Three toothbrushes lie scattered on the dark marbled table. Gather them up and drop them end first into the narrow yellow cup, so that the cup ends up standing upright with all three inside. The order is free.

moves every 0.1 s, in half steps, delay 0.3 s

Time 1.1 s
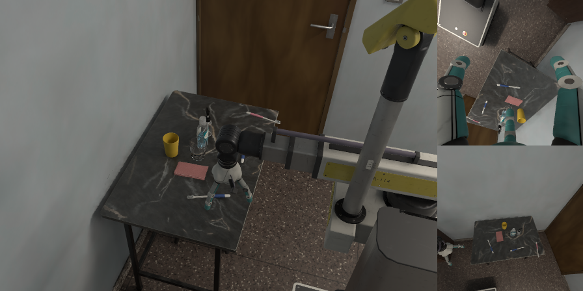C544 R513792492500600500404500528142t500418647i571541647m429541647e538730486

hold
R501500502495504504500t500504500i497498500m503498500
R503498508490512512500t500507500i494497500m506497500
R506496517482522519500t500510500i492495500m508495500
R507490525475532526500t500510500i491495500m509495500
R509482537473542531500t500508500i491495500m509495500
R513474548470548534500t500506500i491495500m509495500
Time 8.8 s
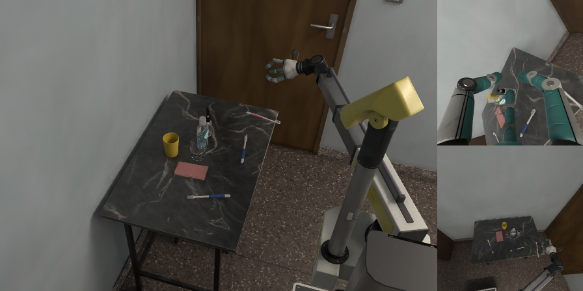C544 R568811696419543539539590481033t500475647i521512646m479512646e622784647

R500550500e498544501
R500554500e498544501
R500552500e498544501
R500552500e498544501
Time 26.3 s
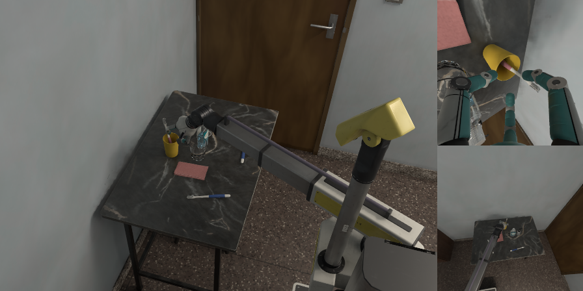C544 R462845623449576540451436560053t500465647i529517646m471517646e510798583

R567468531512506517500
R563480528504508511500m499501500
R550492520498506507500
R535500515496504506500
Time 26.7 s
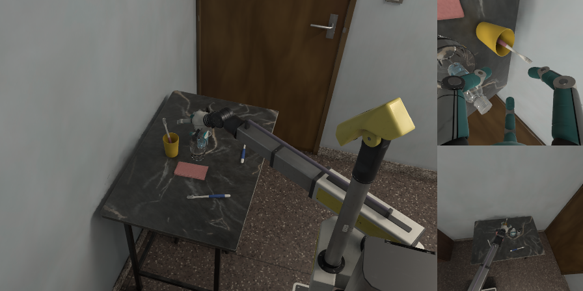C544 R476835628438560551464421549073t500455647i538522646m462522646e530798578

R517502507
R506500504500502500500
hold
R500500500
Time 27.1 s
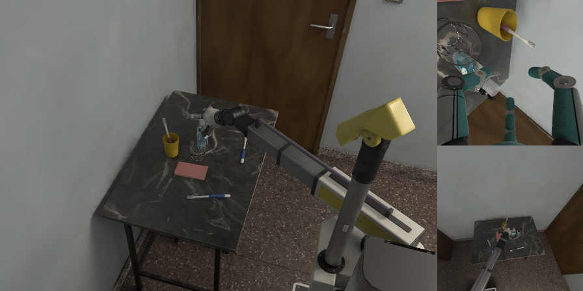C544 R485833632437557553470419551074t500455647i539522646m461522646e541798580

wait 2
Rt500498501i502501501m498501501
Rt500489503i510506503m490505503
Rt500477502i521512502m479512502
Rt500473500i527516500m473515500
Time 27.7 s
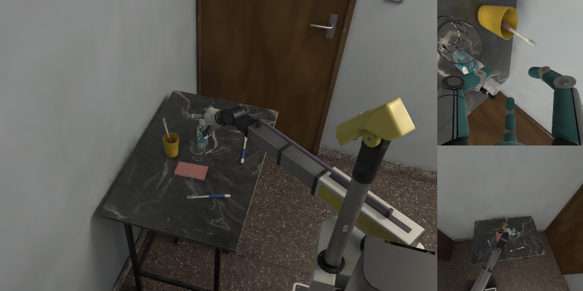C544 R486833632438557554470419551074t500455647i539522646m461522646e541798580

Rt500477497i522513497m478513497
Rt500485497
Rt500492498
hold
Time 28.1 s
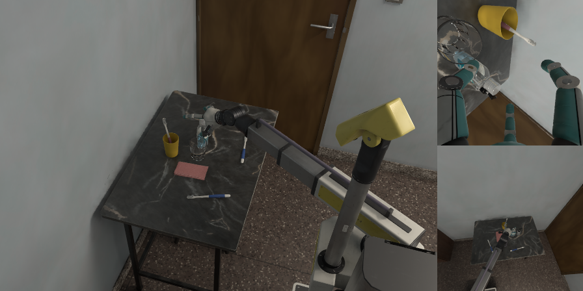C544 R486833632438557554470419551129t500428649i563536649m437536649e541798580

Rt500499500
Rt500503500i499500500m501500500
R514500503495506504500t500508500i496498500m504498500
R533502509488514509500t500511500i493496500m507496500
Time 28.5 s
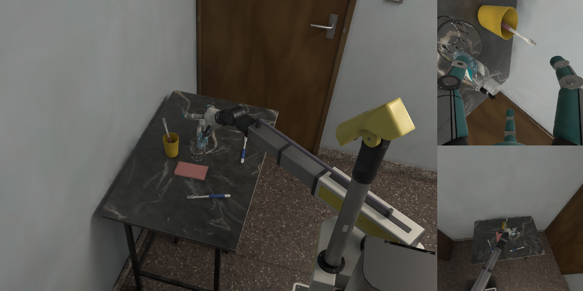C544 R486833632438557554470419551142t500417646i571541646m429541647e541798580

R557506516479526512500t500511500i492495500m508495500
R575510520472534517500t500509500i491495500m508495500
R588516521464542519500t500506500i491495500m509495500
R595524521456548520500t500505500i491495500m509495500
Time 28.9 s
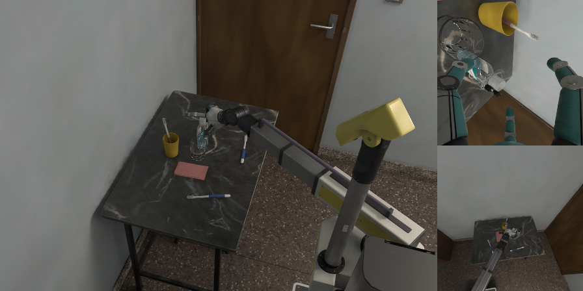C544 R490834634439558555477421557133t500427647i565538647m435538647e544798581

R592532520452552520500t500505500i491494500m509494500
R590536519450556520500t500506500i490494500m509494500
R585540516447558519500t500507500i490494500m510494500
R578542514446560515500t500507500i490494500m510495500
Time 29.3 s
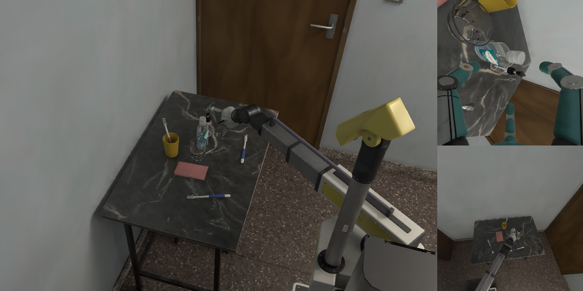C544 R509838638448565555509440580110t500436647i554531647m446531647e555798583

R569542513446560511500t500507500i490495498m510495498
R561540510446560509500t500508500i490494494m510494494
R551536507447562506500t500508500i490494490m510494490
R545534507448562504500t500508499i491495488m509495488
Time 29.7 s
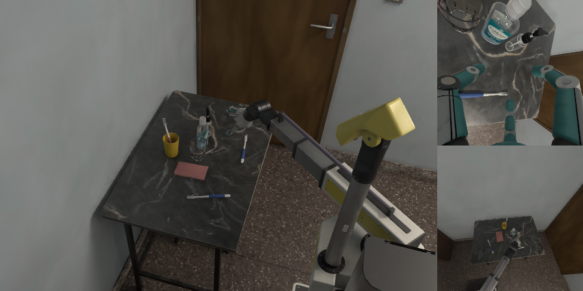C544 R527847641461579547551476583085t500445647i542524647m458524647e565798590

R536530506451560499500t500509495i491495492m509495492
R527526505452560496500t500510491i492495496m509495496
R518520504452560492500t500510489i493496499m508495499
R515516505455560487500t500510491
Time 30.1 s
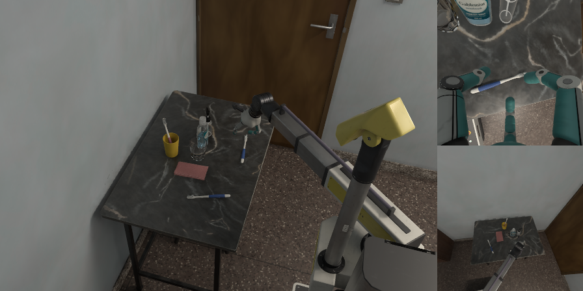C544 R538855642474592528583507555058t500455646i528516635m471517635e567798601

R508510504460554483500t500510495
R505504502463548481500t500508498
R503500501473538484500t500506499
R501498502481526488500t500495501i497498498m503499498
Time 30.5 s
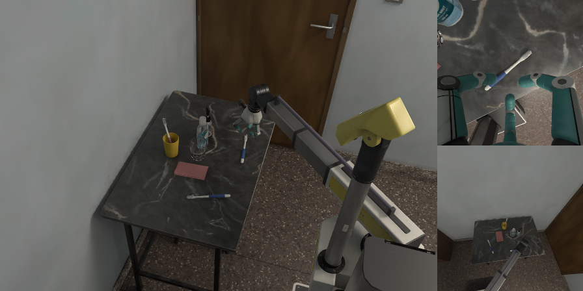C544 R543859643488599503599512511036t500469634i521512633m480512633e563798616

R500496500488514491500t500502500i499500500m500501500
Rm499500500
hold
hold
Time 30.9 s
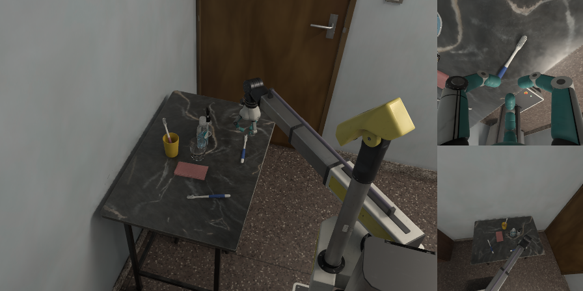C544 R543859642497599487599501486032t500472633i519511632m481511632e558798627

Ri501500500
R500506500
R500520500e499520498
R500538500e499536498
R500550500e499544498
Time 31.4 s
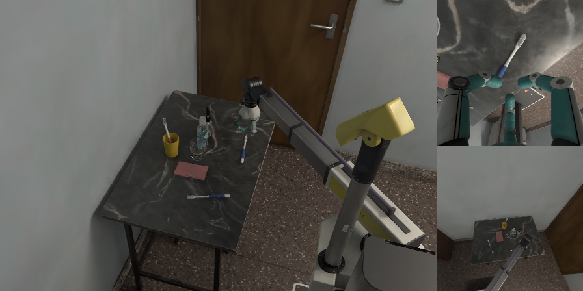C544 R543859643498599486599500485030t500477633i519511632m480511632e557798629

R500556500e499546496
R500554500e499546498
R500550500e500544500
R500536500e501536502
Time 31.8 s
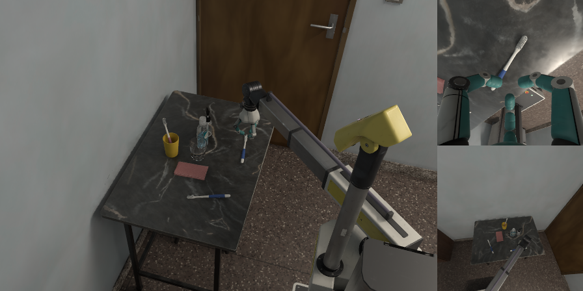C544 R543866642498599486599500485030t500477633i520511632m480511632e557805628

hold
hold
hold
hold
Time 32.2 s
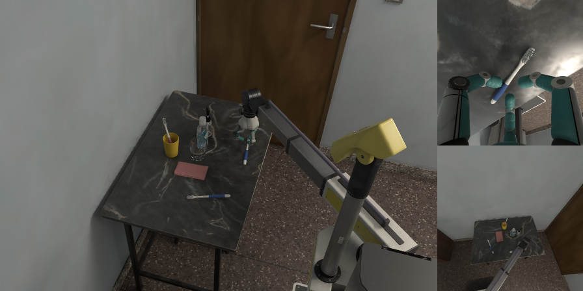C544 R543875643498599486599500485030t500477633i520511632m480511632e557814628

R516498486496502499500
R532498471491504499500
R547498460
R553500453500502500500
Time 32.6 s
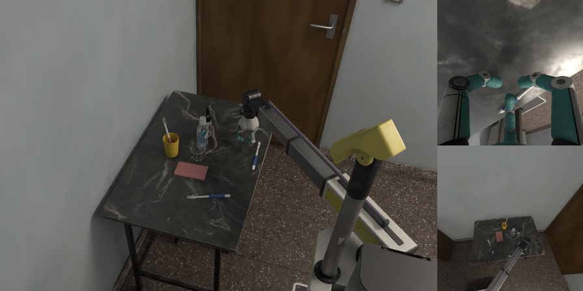C544 R543875642498599486599500485030t500477633i520511632m480511632e557814629

R545500460506502500500
R531502474507502502500
R513502489504502501500
R506500498
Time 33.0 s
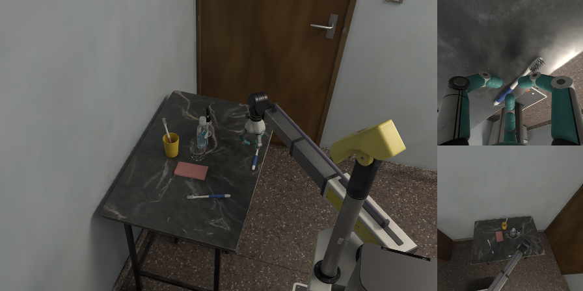C544 R552875635498598483598499483030t500477633i520511632m480511632e565814622

hold
hold
hold
hold
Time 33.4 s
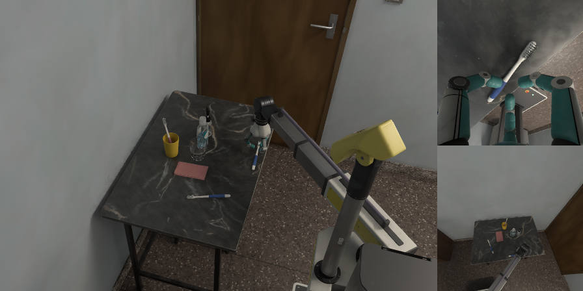C544 R556875631497599486598500481030t500477633i520511632m480511632e569814617

R500504500
R499518498e499518498
R500534500e499534498
R500542500e499540498
R500536500e500536500
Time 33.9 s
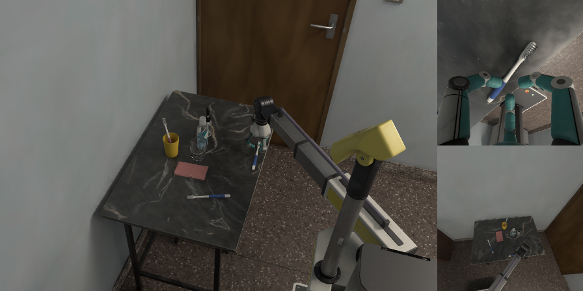C544 R556876631497599486598500481030t500477633i520511632m480511632e569815617

R500520500e499520498
hold
hold
Rt500501500i501501502m501500500
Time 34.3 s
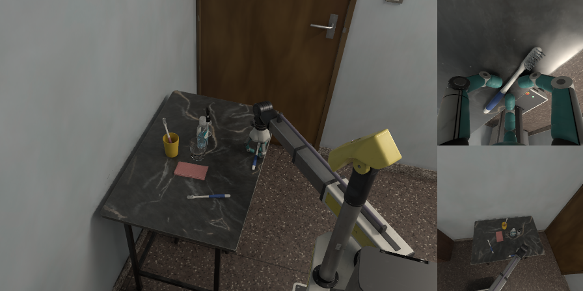C544 R556884631498599486598500481030t500477633i520511632m480511632e569822617

Rt500504500i498499501m504499500
Rt500505500i497498501m504498500
Rt500505500i497498501m504498500
Rt500504500i497498501m504497500
Rt500504500i497498501m504498500
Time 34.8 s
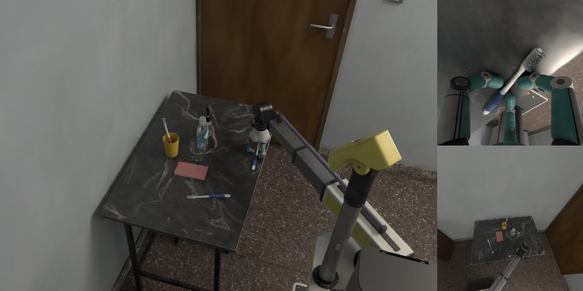C544 R556884632498599486598500481026t500479633i518511632m482510632e569823617

Rt500504500i497498501m504498500
Rt500504500i496498501m504498500
Rt500499500i496498501m504497500
Ri496497500m504496499
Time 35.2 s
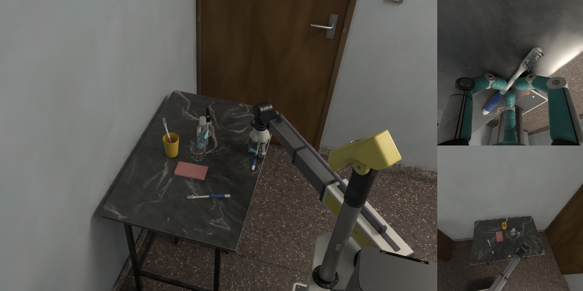C544 R556884631498599486598500481015t500485633i514508632m487508632e569823617

Ri496497500m505496499
Ri496497500m505497499
Ri496497500m505497500
Ri496497500
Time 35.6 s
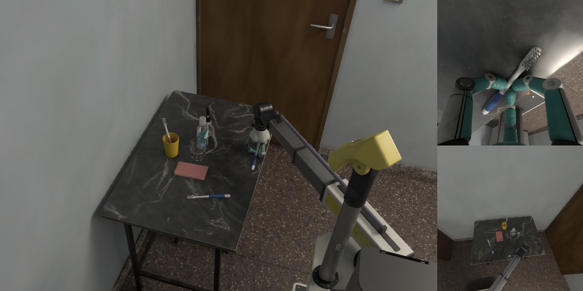C544 R556884631498599486598500481010t500484633i510506633m491506633e569823617

Rt500503499i498498498m502498498
Rt500505497i496497496m504497495
hold
hold
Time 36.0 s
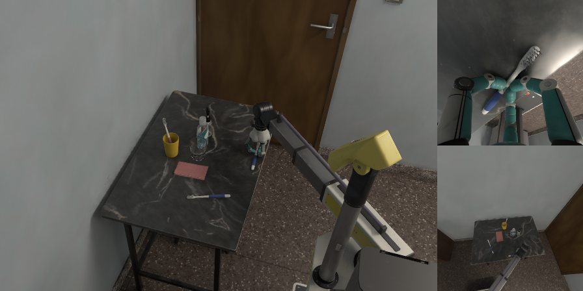C544 R556884631497599486598500481006t500483633i507504633m494504634e569823617

R500496500m505496496
R500486500t500505497i495497496e499486498
R502470499t500506497i494496496m506495495e501470497
R502460499t500506496i494496495m507495494e501460497
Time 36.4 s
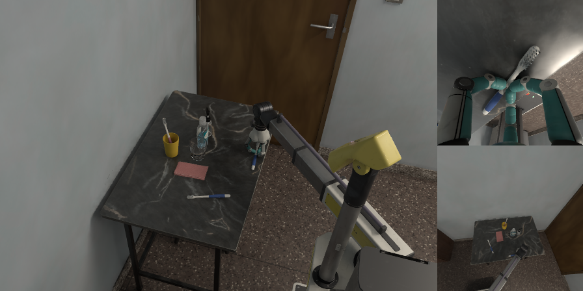C544 R556884631497599486598500481005t500484633i507504632m494505633e569823617

R500462500t500507496i493495495e500462500
R500476500i493495494m508494493e499476498
Rt500508496i492495494
hold
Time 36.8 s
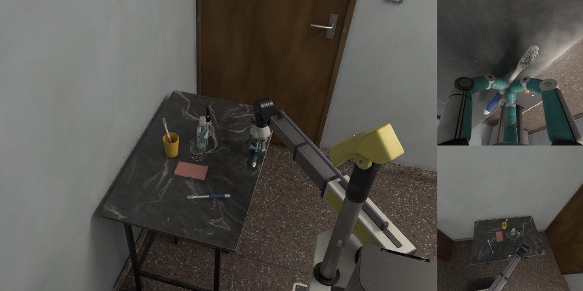C544 R556877631498599486598500481005t500484633i506504632m494505633e569818617

hold
R496500499502494510500
R490498497506490523500
R483494493510484535500
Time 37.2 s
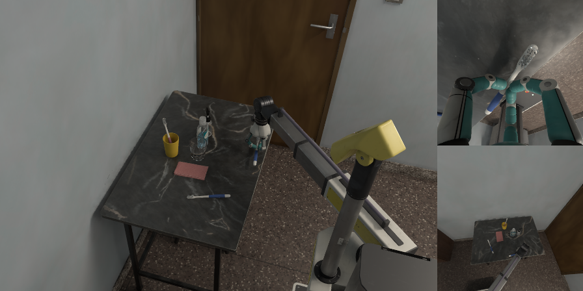C544 R556876631498599486598500481005t500485633i506504632m494505633e569815617

R476486492514480544500
R462476490520476548500
R448466487525474551500
R434458483531474550500t500507495
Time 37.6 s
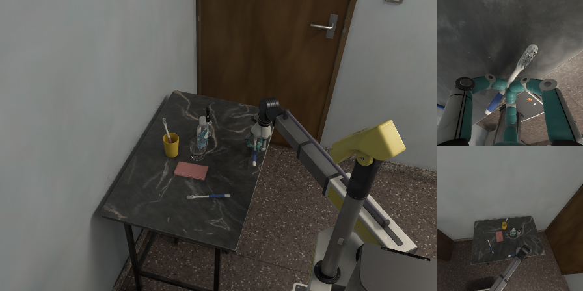C544 R553875631480598490598519491005t500485633i506505632m494505633e575815614

R426452482535474549500
R419448481535476545500
R415446482536478540500
R411444483534480536500
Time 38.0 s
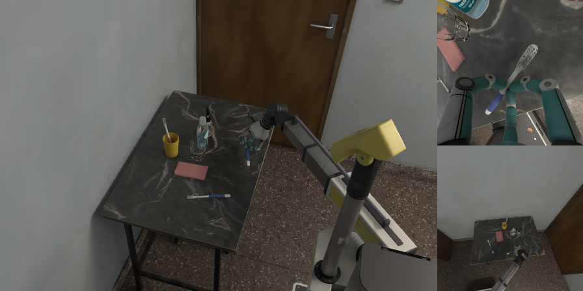C544 R540867628448585502584551515005t500485633i506505632m494505633e583814605

R411442483536482534500
R409442484534484530500
R410442486535486528500
R407442489535488528500
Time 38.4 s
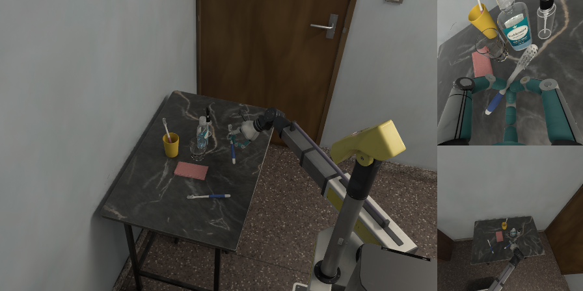C544 R521855625425566511563565543005t500485633i506504632m494505633e580815596

R407442491537490525500
R407442491536492523500
R406442492538494522500
R405444496541496519500
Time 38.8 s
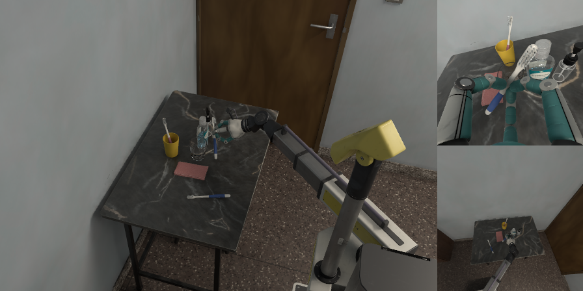C544 R501843622413546518545561565005t500485633i506504632m494505633e570815590

R406446498544496516500
R403450501551498511500
R402454506556500507500
R412464509558502500500
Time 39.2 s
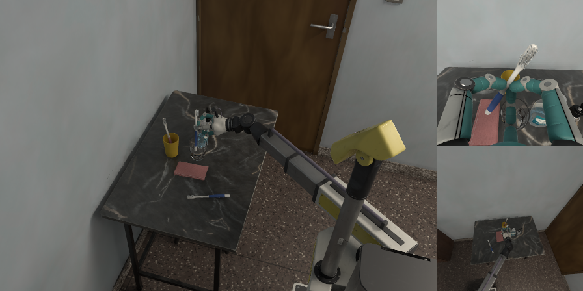C544 R481831621407526524534545582005t500485633i506504632m494505633e556815586

R426476512556502495500
R446486511548502491500
R465492508535500492500
R482496504519500495500
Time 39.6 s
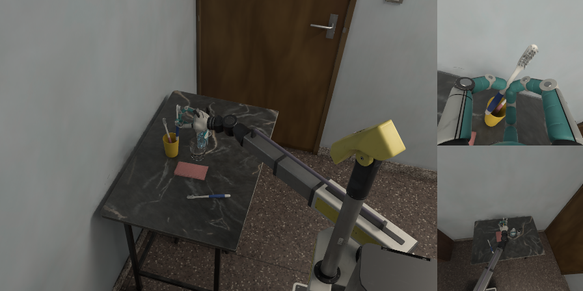C544 R461822623406513532534510594005t500485633i506504632m494505633e538815584

hold
hold
hold
hold
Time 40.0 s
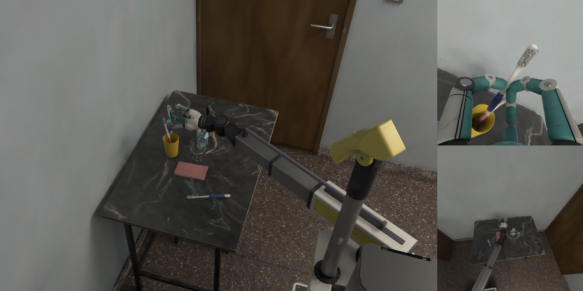C544 R454821624407510535534488593005t500485633i506505632m494505633e529815584

R496512499498500494500
R489526500495500487500
R484538502491500482500
R480544503491500480500
R478548504491500476500
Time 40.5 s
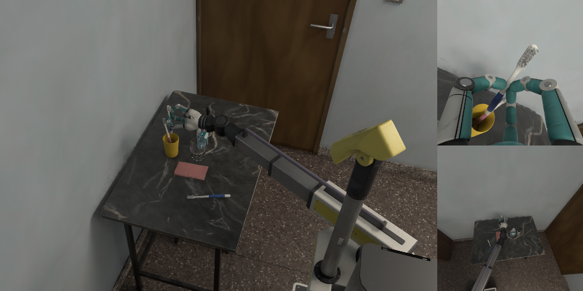C544 R454822624407512535534488593005t500485633i506505632m494505633e529815584

R478550504491500476500
R479552506490500474500
R479550507490500474500
R481546507492500477500
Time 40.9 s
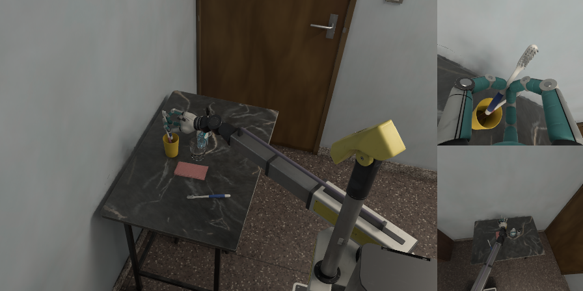C544 R450831625410527534532489594005t500485633i506505632m494505633e524815586

R483538506493500479500
R485530505494500483500
R489522504495500487500
R494512502
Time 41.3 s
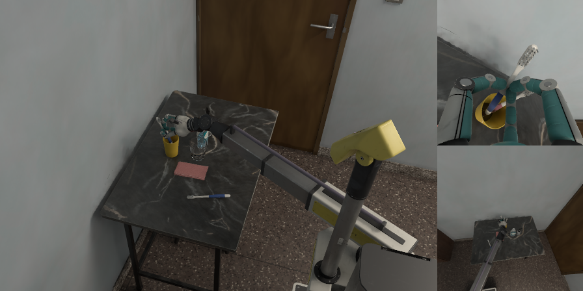C544 R446842626416544531530489595005t500485633i506505632m494505633e516815589

hold
hold
R501500497
hold
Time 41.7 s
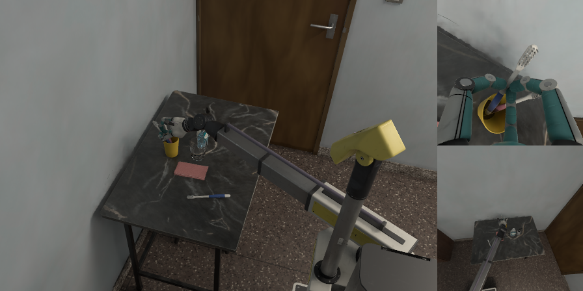C544 R443847627420553530529490595005t500485633i506505632m494505633e511815591

hold
Rt500504498i496497497m504497497
Rt500501500i499500500m501500500
Rt500499500i501500500m499500500
Ri501500500m499500500
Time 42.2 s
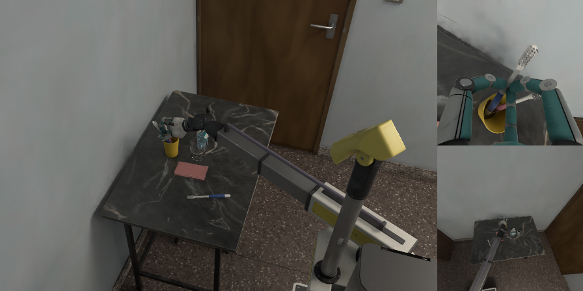C544 R443847627420553530529490595005t500485633i506505632m494505633e511815591

Rt500498499i501500499m499501499
Ri501501499
Rt500495500i506504500m494503500
Rt500493500i510505500m490505500
